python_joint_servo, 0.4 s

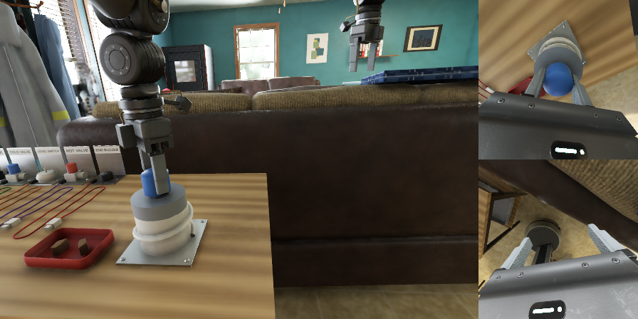R joints 139 39 -131 109 -72 32 152, 487 -334 316, 0 0 -100, 0 -100 0, 110. L joints 110 45 -124 101 -68 10 -127, 520 369 132, 0 0 -100, -100 3 0, 48. Torso joints 689. Camera 105 500 311, 74 -59 -33, -64 -77 -5
right.servo_j([2.419, 0.677, -2.281, 1.899, -1.262, 0.559, 2.647])
right.gripper.move(0.110)
left.servo_j([1.922, 0.782, -2.166, 1.764, -1.189, 0.178, -2.225])
left.gripper.move(0.048)
torso.move(0.689)

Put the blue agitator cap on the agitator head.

left.servo_j([1.903, 0.780, -2.168, 1.759, -1.177, 0.165, -2.226])
left.gripper.move(0.038)
